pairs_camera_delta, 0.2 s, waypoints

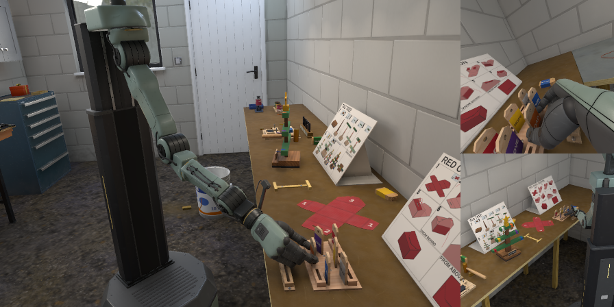R 217 267 916, 88 46 15, 0 32 -95, 21, tips 19 28 148, 20 86 150, 8 52 89, -13 49 80. Base. Camera 601, -6 -95 -32

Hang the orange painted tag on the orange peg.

position x=+0 y=-4 z=-1 grip=-17 thumb thumb_x=+1 thumb_y=+13 thumb_z=-2 index index_x=+2 index_y=-12 index_z=-2 middle middle_x=+0 middle_y=-1 middle_z=-7 ring ring_x=+0 ring_y=+0 ring_z=-5 | base forward=-1 left=+0 turn_left=+0.0
